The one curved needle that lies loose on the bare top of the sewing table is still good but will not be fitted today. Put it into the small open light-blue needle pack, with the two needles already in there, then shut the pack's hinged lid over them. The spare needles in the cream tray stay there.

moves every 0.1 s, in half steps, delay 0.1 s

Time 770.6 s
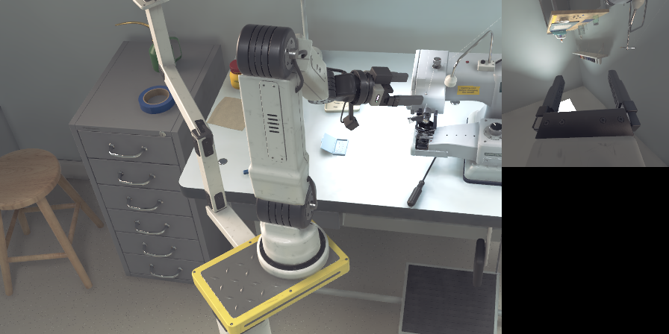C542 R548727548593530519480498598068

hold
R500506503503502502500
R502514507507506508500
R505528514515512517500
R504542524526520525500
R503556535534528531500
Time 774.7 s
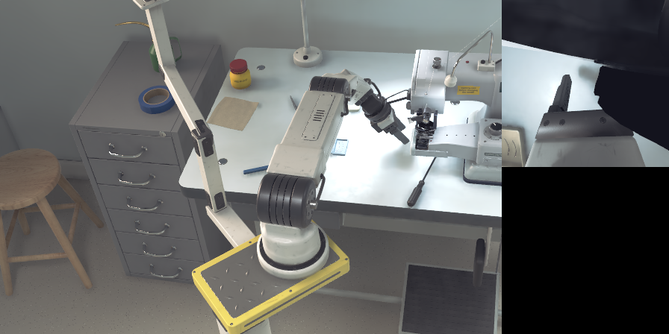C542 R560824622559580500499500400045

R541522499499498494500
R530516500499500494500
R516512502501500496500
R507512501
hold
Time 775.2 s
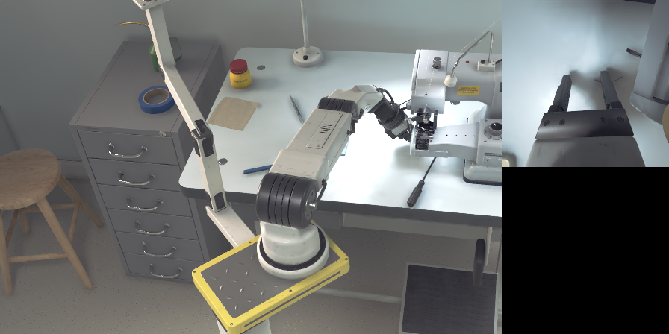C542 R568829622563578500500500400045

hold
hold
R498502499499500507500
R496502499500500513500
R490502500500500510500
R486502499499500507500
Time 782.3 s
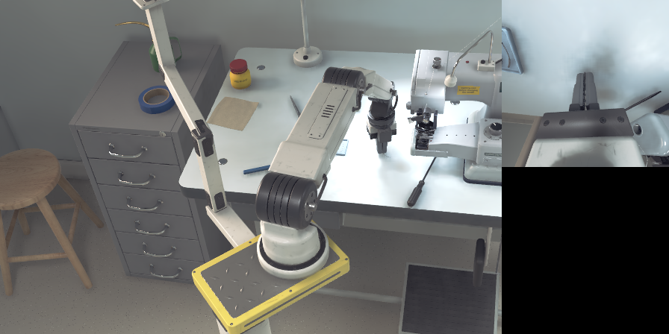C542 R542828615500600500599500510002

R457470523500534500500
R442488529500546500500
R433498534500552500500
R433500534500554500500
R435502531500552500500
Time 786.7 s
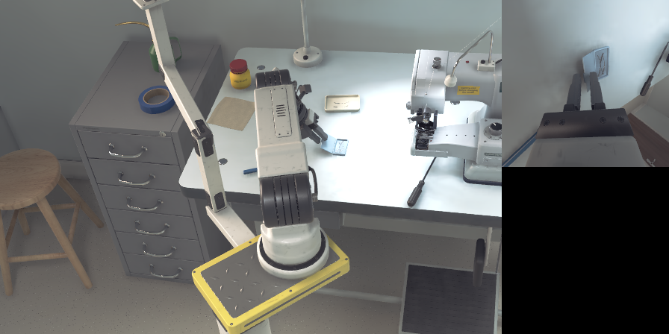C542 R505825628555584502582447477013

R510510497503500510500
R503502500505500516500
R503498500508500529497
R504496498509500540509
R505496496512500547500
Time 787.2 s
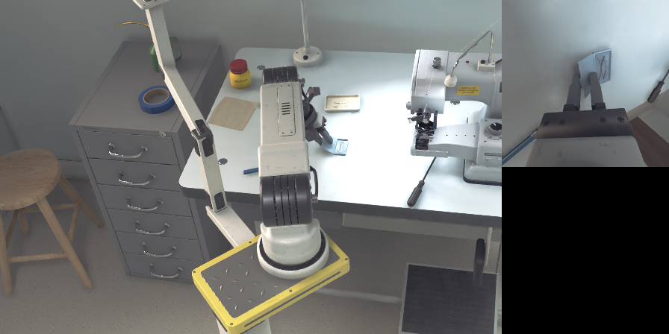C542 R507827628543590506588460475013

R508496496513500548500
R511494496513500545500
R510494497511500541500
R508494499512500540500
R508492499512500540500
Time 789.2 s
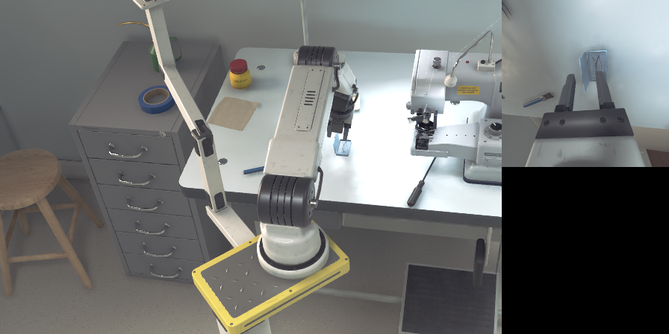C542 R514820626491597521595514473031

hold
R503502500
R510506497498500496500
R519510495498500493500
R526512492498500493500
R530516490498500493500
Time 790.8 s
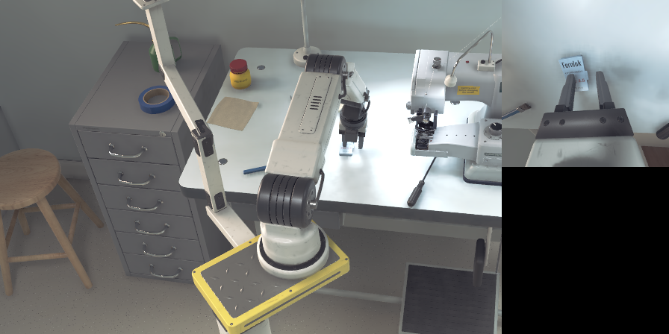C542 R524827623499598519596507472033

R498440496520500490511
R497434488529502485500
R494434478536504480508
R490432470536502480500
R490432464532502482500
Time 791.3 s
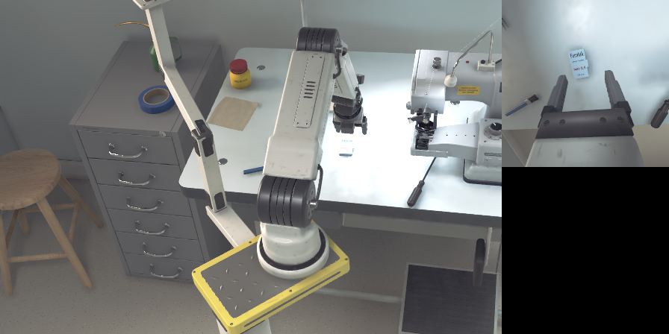C542 R523810619512590542596501472058

R492446468527502485500
R496464476517500491500
R499482489508500496500
R500494497503500500503
R500500500500500500500
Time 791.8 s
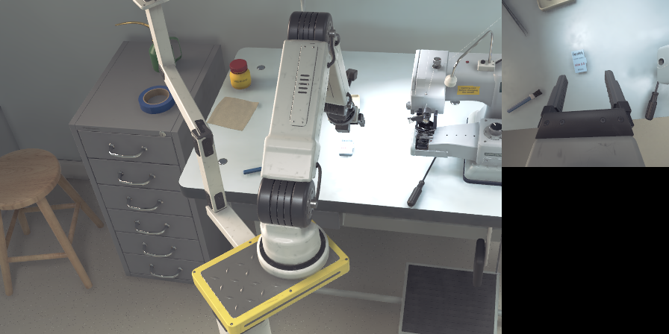C542 R521799613520580557596497471058

hold
hold
hold
hold
hold
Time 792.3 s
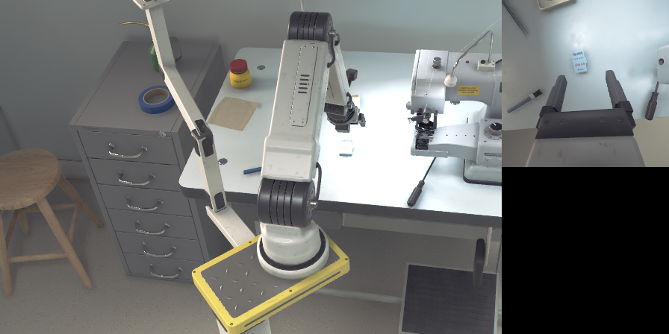C542 R521800613520580557596496471061

hold
hold
hold
hold
hold
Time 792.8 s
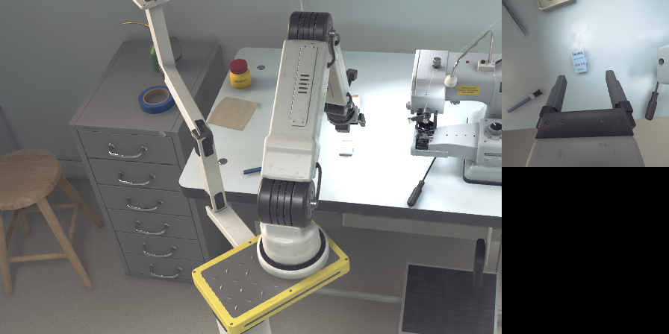C542 R521800613520580557596496471061

done
